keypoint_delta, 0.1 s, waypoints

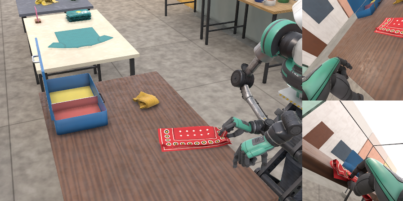R 310 957 1335, -83 55 -6, -55 -84 -4, 0, tips 16 38 123, 16 58 124, 7 44 66, -10 40 59, -22 41 53. L 318 797 931, 0 100 1, 99 0 -15, 53, tips 15 0 125, 15 -93 126, 7 -43 74, -10 -40 66, -21 -39 60. Base. Camera 960, -1 50 87, 100 2 0

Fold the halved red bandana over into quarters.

R500501500499499499499499499t499498501i500502501m500500503r500501502l501499502 L499500500496500501505500498t500500500i500500500m500500499r500500500l500500500 B500500500
